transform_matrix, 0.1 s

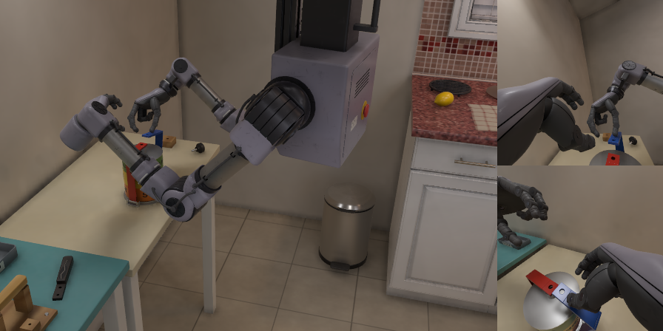R 608 -92 204, -19 56 -81, 95 32 0, 37, tips 17 21 125, 23 73 126, 5 73 125, -11 40 66, -27 38 59. L 604 29 292, -2 -80 -61, -56 51 -65, 60, tips 14 -9 125, 24 -84 126, 5 -84 126, -11 -40 66, -27 -37 60. Base. Camera -355 1205 932, 37 -80 -48, -90 -43 2
right matrix: -0.258 0.947 -0.190 0.608 0.767 0.320 0.556 -0.092 0.588 -0.002 -0.809 0.204; gripper: 0.037; thumb: 0.017 0.021 0.125; index: 0.023 0.073 0.126; middle: 0.005 0.073 0.125; ring: -0.011 0.040 0.066; little: -0.027 0.038 0.059
left matrix: -0.831 -0.555 -0.025 0.604 -0.320 0.515 -0.795 0.029 0.454 -0.653 -0.606 0.292; gripper: 0.060; thumb: 0.014 -0.009 0.125; index: 0.024 -0.084 0.126; middle: 0.005 -0.084 0.126; ring: -0.011 -0.040 0.066; little: -0.027 -0.037 0.060
base: 0.000 0.000 0.000

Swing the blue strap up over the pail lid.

right matrix: -0.260 0.947 -0.189 0.607 0.767 0.322 0.556 -0.069 0.587 -0.001 -0.810 0.199; thumb: 0.014 0.021 0.125; ring: -0.012 0.041 0.065
left matrix: -0.831 -0.556 -0.025 0.604 -0.321 0.514 -0.796 0.029 0.455 -0.653 -0.605 0.292; thumb: 0.015 -0.009 0.125; index: 0.024 -0.084 0.125; ring: -0.011 -0.041 0.065; little: -0.027 -0.037 0.059
